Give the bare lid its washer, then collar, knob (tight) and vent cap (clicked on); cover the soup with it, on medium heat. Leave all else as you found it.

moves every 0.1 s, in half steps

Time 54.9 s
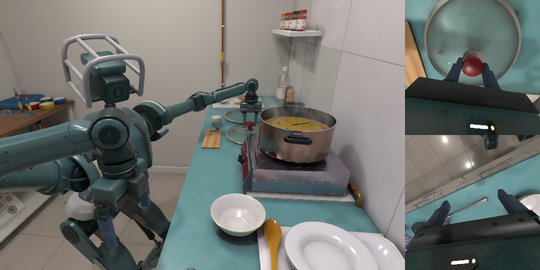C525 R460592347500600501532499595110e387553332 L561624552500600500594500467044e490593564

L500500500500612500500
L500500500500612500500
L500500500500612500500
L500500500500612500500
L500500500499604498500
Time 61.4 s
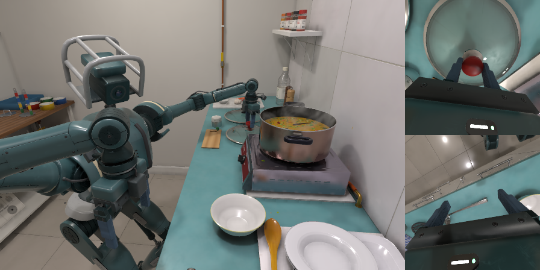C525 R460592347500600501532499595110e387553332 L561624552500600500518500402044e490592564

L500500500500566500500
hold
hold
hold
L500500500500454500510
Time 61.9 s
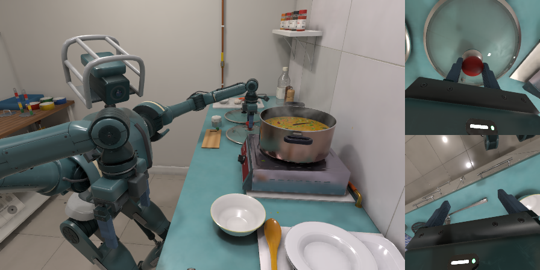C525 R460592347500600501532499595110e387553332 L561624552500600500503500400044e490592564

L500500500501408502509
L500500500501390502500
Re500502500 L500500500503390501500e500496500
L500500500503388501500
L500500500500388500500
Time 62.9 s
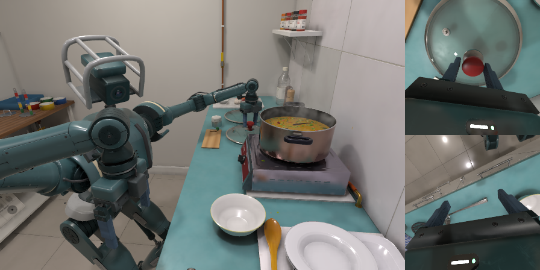C525 R460592347500600501532499595110e387554332 L561624552500600500587500550053e490593564

L500500500501390502500
L500500500501388502500
L500500500501388502500
L500500500500388500500
Re501500502 L500500500500388500500e497496503
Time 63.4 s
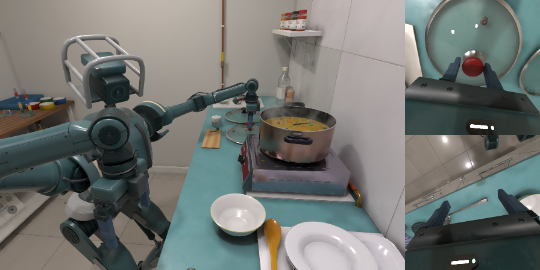C525 R460592347500600501532499595110e387553332 L561624552500600500500500600053e490594564

L500500500501388502500
L500498500501390502500
L500500500500388500500
L500500500500390500500
L500500500501390502500
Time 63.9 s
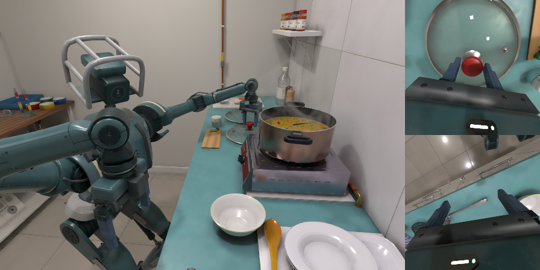C525 R460592347500600501532499595110e387553332 L561624552500600499414500551053e490594564

L500502500501390502500
L500500500500388500500e497498503
L500500500500388500500
L500500500501388502500
L500502500501388502500
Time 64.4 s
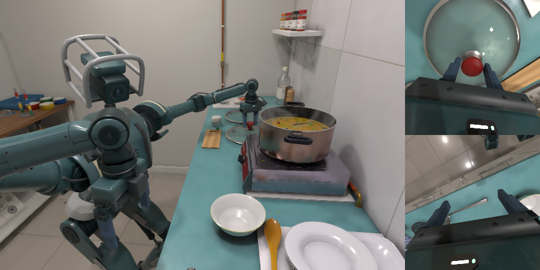C525 R460592347500600501532499595110e387553332 L561624552500600500413500451053e490594564

L500500500503388501500
Re501500502 L498500501501406502460e498496501
L500500500500482500460
L500498500499564498460
L500498500499604498490
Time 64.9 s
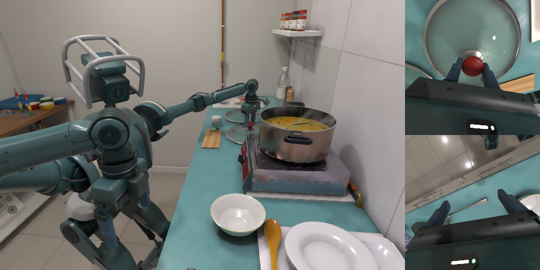C525 R460592347500600501532499595110e387553332 L560624552500600500421500438044e490594564

L500498500499612498490
L500498500499612498490
L500498500499612498490
L500498500499612498500
Re500502500 L500498500499610498500e497492503
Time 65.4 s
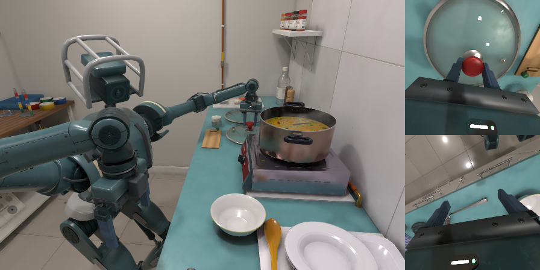C525 R460592347500600501532499595110e387553332 L561624552499600500407499536044e491594564

L500498500499610498500
L500498500497612499500
L499498498497610497500
L499498498497612497500
L502500499497612497500
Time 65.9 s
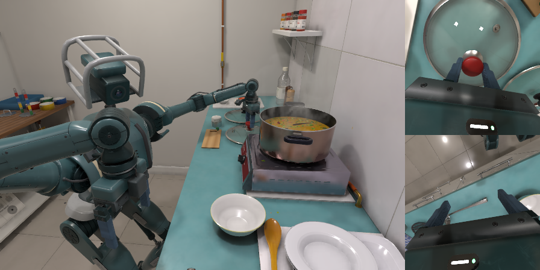C525 R460592347500600501532499595110e387553332 L560624552499600501474499597044e490593564

L502500499497612499500
L500500500496610500500e496494502
L500500500496612500500
L500500500496612500500
L499500498496612502500
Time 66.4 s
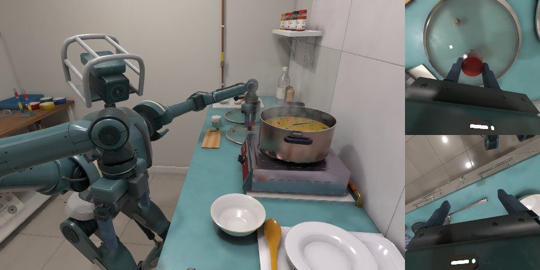C525 R460592347500600501532499595110e387553332 L561624552501600501577499563044e490593564

L498500501496612502500
L498500501497612503500
L500500500499610503500
L499500498499612503500
Re501500502 L499500498499612503500e502492499
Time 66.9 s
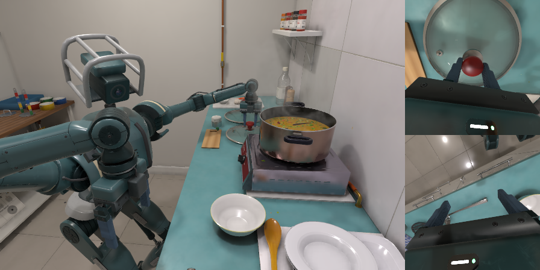C525 R460592347500600501532499595110e387553332 L561624552501600500594499466044e490593564

L497498499501612502500
L499498498501612502500
L500498500500612500500
L500498500500612500500
L500498500500604500500
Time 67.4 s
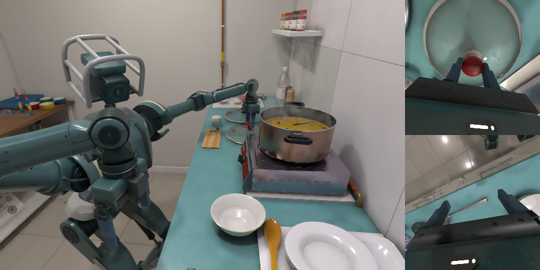C525 R460592347500600501532499595110e387553332 L561624552500600500518500402044e490592564

L500498500500564500500
L500498500500524500500
hold
hold
hold
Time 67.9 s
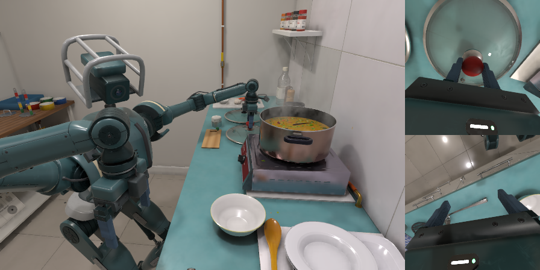C525 R460592347500600501532499595110e387553332 L561624552499600500498500400044e490592564

hold
hold
L499496498
hold
hold
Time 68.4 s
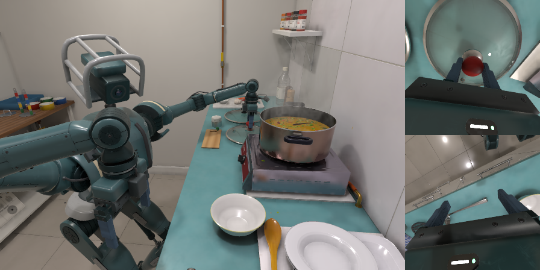C525 R460592347500600501532499595110e387553332 L561624552499600500498500400044e490593564

hold
L500496500502454499510
L500496500502408499509
Re501500502 L500500500500390500500e498496501
L500502500501388502500
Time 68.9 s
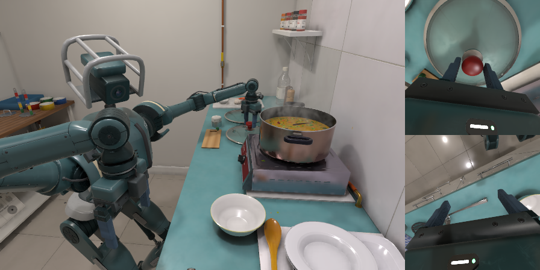C525 R460592347500600501532499595110e387553332 L561624552500600500550500413053e490592564

L498500501501388502500
L500500500503390501500
L501500502503388501500
L500502500500390500500
Re500502500 L500502500500390500500e496496502
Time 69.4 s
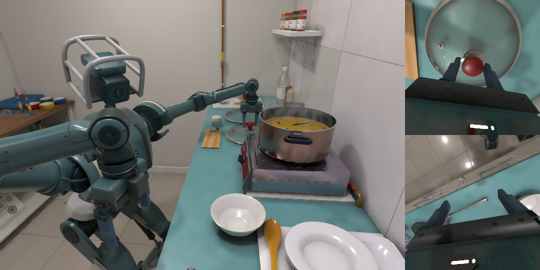C525 R460592347500600501532499595110e387553332 L561624552499600500600501510053e491593564

L500500500503388501500
L500498500503388501500
L500500500500390500500
L500500500500390500500
L498500501501390502500
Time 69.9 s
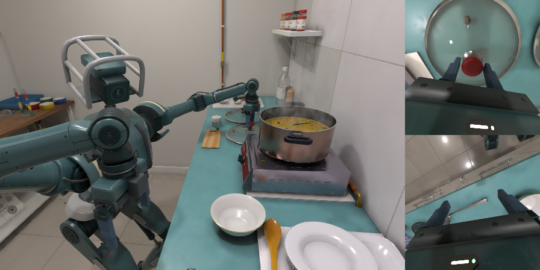C525 R460592347500600501532499595110e387553332 L561624552499600500551500586053e491593564

L499500498501390502500
L500500500502390499500
L500500500502392499500e498496501
L500500500501390502500
L500500500501390502500
